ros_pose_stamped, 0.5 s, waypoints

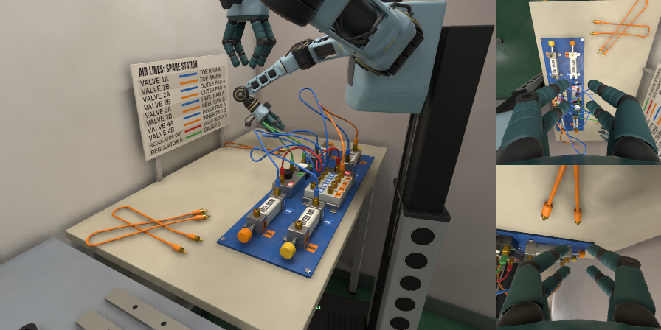R 379 -376 102, -73 -6 -68, 9 -100 -1, 26, tips 19 -21 131, 19 21 131, -19 21 131, -19 -21 131. L 348 200 437, 0 0 -100, 96 -28 0, 26, tips 18 21 131, 19 -21 131, -19 -21 131, -19 21 131. Base. Camera 155 883 495, 26 -88 -40, -96 -27 -2
right_pose: {position: {x: 0.3790, y: -0.3760, z: 0.1019}, orientation: {x: 0.915, y: 0.042, z: -0.401, w: 0.015}}
right_gripper: {position: 0.0263}
right_thumb: {thumb_x: 0.0187, thumb_y: -0.0214, thumb_z: 0.1313}
right_index: {index_x: 0.0186, index_y: 0.0211, index_z: 0.1312}
right_middle: {middle_x: -0.0186, middle_y: 0.0209, middle_z: 0.1311}
right_ring: {ring_x: -0.0186, ring_y: -0.0212, ring_z: 0.1309}
left_pose: {position: {x: 0.3476, y: 0.2002, z: 0.4366}, orientation: {x: -0.799, y: -0.602, z: 0.000, w: 0.001}}
left_gripper: {position: 0.0256}
left_thumb: {thumb_x: 0.0183, thumb_y: 0.0208, thumb_z: 0.1307}
left_index: {index_x: 0.0186, index_y: -0.0210, index_z: 0.1310}
left_middle: {middle_x: -0.0186, middle_y: -0.0206, middle_z: 0.1311}
left_ring: {ring_x: -0.0186, ring_y: 0.0209, ring_z: 0.1313}
base: {forward: 0.0000, left: 0.0000, turn_left: 0.000}

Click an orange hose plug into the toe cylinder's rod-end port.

right_pose: {position: {x: 0.3792, y: -0.3756, z: 0.0802}, orientation: {x: 0.916, y: 0.047, z: -0.399, w: 0.020}}
right_gripper: {position: 0.0267}
right_index: {index_x: 0.0186, index_y: 0.0219, index_z: 0.1316}
right_middle: {middle_x: -0.0186, middle_y: 0.0205, middle_z: 0.1313}
left_pose: {position: {x: 0.3469, y: 0.2003, z: 0.4368}, orientation: {x: -0.799, y: -0.602, z: 0.000, w: 0.002}}
left_index: {index_x: 0.0186, index_y: -0.0218, index_z: 0.1310}
left_middle: {middle_x: -0.0186, middle_y: -0.0204, middle_z: 0.1311}
left_ring: {ring_x: -0.0186, ring_y: 0.0211, ring_z: 0.1313}
base: {forward: 0.0000, left: 0.0001, turn_left: 0.000}
